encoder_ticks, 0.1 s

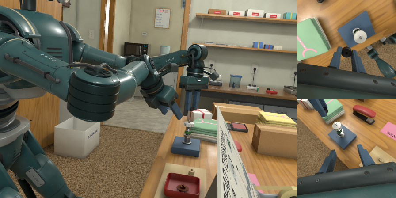R joints 76 33 -80 114 -129 61 43, 492 8 166, 51 49 -71, 68 -73 -1, 56. L joints 73 20 -53 65 -119 110 159, 582 171 156, 0 0 -100, -83 -56 0, 26. Torso joints 332. Base. Camera 409 -873 380, 1 98 -19, 100 1 9
2907,2427,1136,3350,584,2741,2532,56,2882,2277,1440,2791,696,3295,3861,26,332,0,0,2048

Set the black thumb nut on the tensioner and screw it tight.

2898,2524,1150,3446,592,2750,2544,56,2878,2240,1425,2795,695,3288,3902,12,333,0,0,2048
